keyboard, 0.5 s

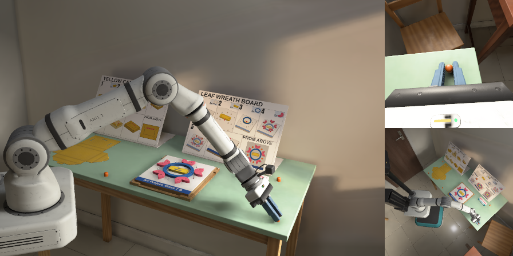R 306 689 1057, 62 71 -32, -45 0 -89, 16. Camera 1488, 1 35 94, 100 -4 0

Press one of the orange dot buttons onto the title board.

> a8 r30 w7 q1 x7
